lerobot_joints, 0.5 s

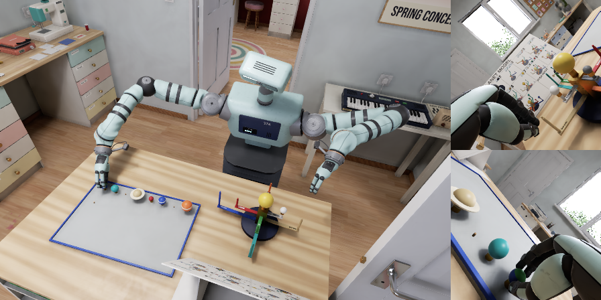R joints 58 104 -62 85 159 -26 -48, 589 -520 34, 33 9 -94, 91 25 34, 16, tips 13 25 104, 20 53 105, 5 52 105. L joints 65 119 -31 140 90 -45 66, 469 254 172, 33 -10 -94, -90 28 -34, 0, tips 13 -35 104, 20 -42 105, 5 -41 105. Torso joints 134. Base. Camera 1153 86 888, -72 -17 -67, -28 96 7
{"right_j1.pos": 58.3, "right_j2.pos": 104.1, "right_j3.pos": -61.6, "right_j4.pos": 84.6, "right_j5.pos": 159.4, "right_j6.pos": -26.1, "right_j7.pos": -47.7, "right_grip.pos": 19, "right_thumb_x.pos": 13.2, "right_thumb_y.pos": 24.6, "right_thumb_z.pos": 104.3, "right_index_x.pos": 19.6, "right_index_y.pos": 53.4, "right_index_z.pos": 105.1, "right_middle_x.pos": 4.6, "right_middle_y.pos": 52.4, "right_middle_z.pos": 105.0, "left_j1.pos": 65.3, "left_j2.pos": 119.2, "left_j3.pos": -31.4, "left_j4.pos": 140.4, "left_j5.pos": 89.6, "left_j6.pos": -45.2, "left_j7.pos": 65.5, "left_grip.pos": 0, "left_thumb_x.pos": 12.7, "left_thumb_y.pos": -34.8, "left_thumb_z.pos": 104.5, "left_index_x.pos": 19.6, "left_index_y.pos": -41.7, "left_index_z.pos": 105.2, "left_middle_x.pos": 5.3, "left_middle_y.pos": -41.0, "left_middle_z.pos": 105.0, "t1.pos": 134.0, "forward.pos": 0.0, "left.pos": 0.0, "turn_left.pos": 0.0}

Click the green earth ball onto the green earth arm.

{"right_j1.pos": 66.4, "right_j2.pos": 107.7, "right_j3.pos": -59.3, "right_j4.pos": 89.4, "right_j5.pos": 144.5, "right_j6.pos": -32.5, "right_j7.pos": -26.5, "right_grip.pos": 0, "right_thumb_x.pos": 13.1, "right_thumb_y.pos": 34.8, "right_thumb_z.pos": 101.2, "right_index_x.pos": 19.5, "right_index_y.pos": 48.3, "right_index_z.pos": 103.0, "right_middle_x.pos": 4.6, "right_middle_y.pos": 46.9, "right_middle_z.pos": 103.0, "left_j1.pos": 65.3, "left_j2.pos": 119.1, "left_j3.pos": -31.3, "left_j4.pos": 140.3, "left_j5.pos": 89.6, "left_j6.pos": -45.2, "left_j7.pos": 65.5, "left_grip.pos": 0, "left_thumb_x.pos": 12.8, "left_thumb_y.pos": -38.1, "left_thumb_z.pos": 103.5, "left_index_x.pos": 19.0, "left_index_y.pos": -39.7, "left_index_z.pos": 104.4, "left_middle_x.pos": 5.1, "left_middle_y.pos": -39.5, "left_middle_z.pos": 104.2, "t1.pos": 134.0, "forward.pos": 0.0, "left.pos": 0.1, "turn_left.pos": 0.0}
